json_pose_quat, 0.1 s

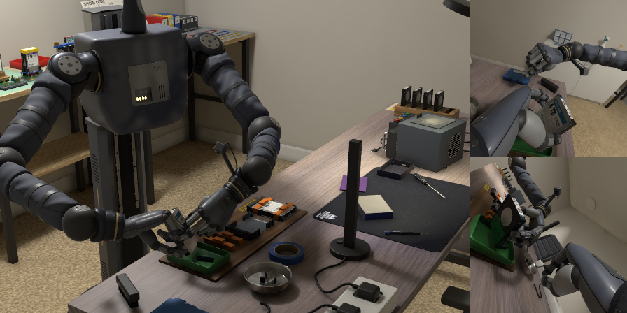R 641 -242 106, 54 47 -70, 3 81 58, 0, tips 14 37 123, 19 48 125, 6 44 68, -10 41 61, -21 40 55. L 521 -161 85, -57 -51 -64, -67 75 0, 63, tips 14 -9 125, 23 -86 125, 7 -86 125, -10 -43 56, -22 -42 51. Base. Camera 1704 -905 798, -74 57 -36, 61 79 -1
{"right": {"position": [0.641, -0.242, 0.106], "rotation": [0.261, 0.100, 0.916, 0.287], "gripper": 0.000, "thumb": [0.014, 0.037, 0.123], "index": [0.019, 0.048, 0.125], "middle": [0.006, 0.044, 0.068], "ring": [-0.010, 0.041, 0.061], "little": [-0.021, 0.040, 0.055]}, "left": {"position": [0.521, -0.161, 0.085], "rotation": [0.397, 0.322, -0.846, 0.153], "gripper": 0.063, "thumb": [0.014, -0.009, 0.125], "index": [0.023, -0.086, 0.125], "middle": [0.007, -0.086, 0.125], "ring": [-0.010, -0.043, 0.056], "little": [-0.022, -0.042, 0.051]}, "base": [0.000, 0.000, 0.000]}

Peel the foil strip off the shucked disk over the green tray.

{"right": {"position": [0.641, -0.242, 0.107], "thumb": [0.014, 0.040, 0.122], "index": [0.018, 0.050, 0.125], "ring": [-0.011, 0.041, 0.061], "little": [-0.021, 0.040, 0.056]}, "left": {"position": [0.520, -0.160, 0.086], "rotation": [0.398, 0.323, -0.845, 0.151], "gripper": 0.048, "thumb": [0.020, -0.068, 0.102], "index": [0.021, -0.054, 0.119], "middle": [0.005, -0.055, 0.116]}}
